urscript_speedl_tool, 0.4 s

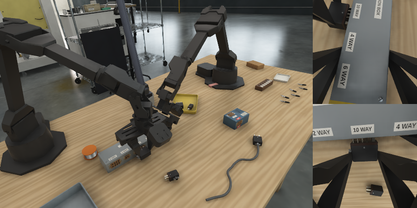R -69 424 426, -1 100 -1, 80 2 61, 38. L -58 437 512, -46 77 -44, -69 1 72, 62. Camera 464, -4 52 86, 100 7 0

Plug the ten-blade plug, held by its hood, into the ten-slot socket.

speedl(in_tool([0.009, -0.002, 0.000, -0.02, 0.02, 0.00]), a=5) # right
rq_move(127) # right
speedl(in_tool([-0.001, 0.004, 0.000, -0.01, 0.00, -0.04]), a=5) # left
rq_move(35) # left
